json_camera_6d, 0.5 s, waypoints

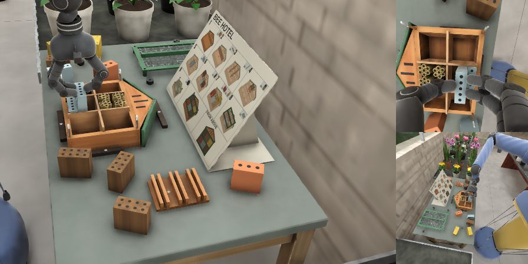R -319 -109 1173, -4 78 62, -95 16 -27, 16, tips 0 -22 160, 15 17 160, -15 17 161. Base. Camera 754, 7 -80 -60
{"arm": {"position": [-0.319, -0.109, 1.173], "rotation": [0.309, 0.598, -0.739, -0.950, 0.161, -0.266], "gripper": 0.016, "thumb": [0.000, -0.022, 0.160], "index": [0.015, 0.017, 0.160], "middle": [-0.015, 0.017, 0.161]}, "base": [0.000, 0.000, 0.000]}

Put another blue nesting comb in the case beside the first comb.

{"arm": {"position": [-0.320, -0.100, 1.180], "rotation": [0.309, 0.599, -0.739, -0.950, 0.161, -0.266], "gripper": 0.001, "thumb": [0.000, -0.004, 0.149], "index": [0.015, 0.003, 0.152], "middle": [-0.015, 0.004, 0.154]}, "base": [0.000, 0.000, 0.000]}
